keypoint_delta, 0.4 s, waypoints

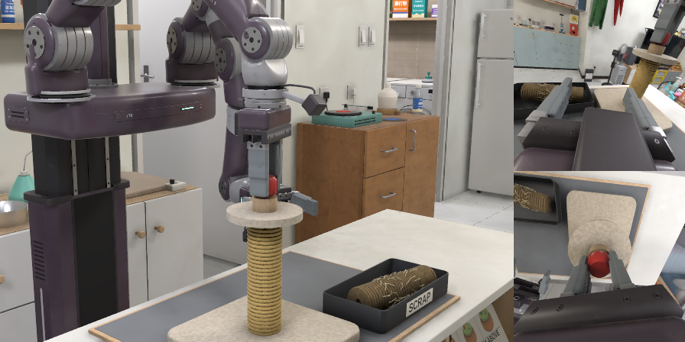R 14 235 1015, 0 100 0, -42 0 -91, 34. L 65 333 1225, 49 1 -87, -87 -1 -49, 90. Base. Camera 508, 0 20 98, 100 0 0

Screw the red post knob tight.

R500500499503500513499501491 L500500500 B500500500
